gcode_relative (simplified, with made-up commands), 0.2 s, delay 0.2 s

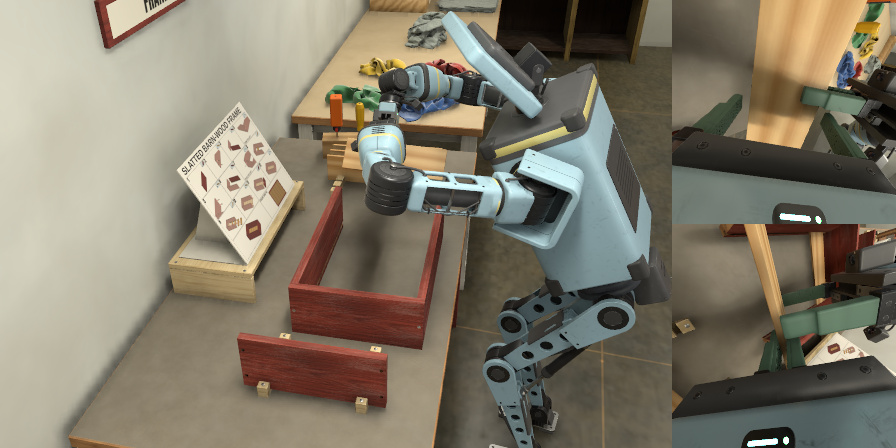R 522 -37 234, -11 69 -71, -12 70 70, 8. L 489 -10 225, 12 -71 -70, 8 -69 72, 110. Base. Camera -59 1610 1117, 35 -76 -55, -92 -39 -3

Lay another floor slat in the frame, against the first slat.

T1 G91 G1 X0.0 Y0.0 Z0.0 A0.0 B0.0 C0.0 S0.4
T2 G91 G1 X0.1 Y-1.7 Z-2.3
